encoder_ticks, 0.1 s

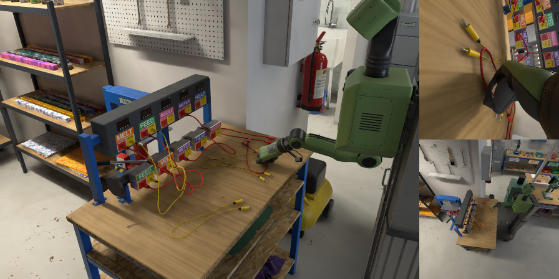R joints -17 14 122 -56 -32, 423 -259 3, 29 -51 -81, 87 50 -1, 0, tips 18 37 106, 19 51 108, 7 45 63, -10 43 56. Torso joints 793. Base. Camera 121 1077 855, 35 -81 -47, -93 -38 -3
1855,2210,3432,1407,1684,0,18,37,106,19,51,108,7,45,63,-10,43,56,793,0,0,2048

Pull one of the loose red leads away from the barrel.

1855,2210,3432,1406,1683,0,19,45,102,21,43,103,7,44,63,-10,42,56,793,0,0,2048
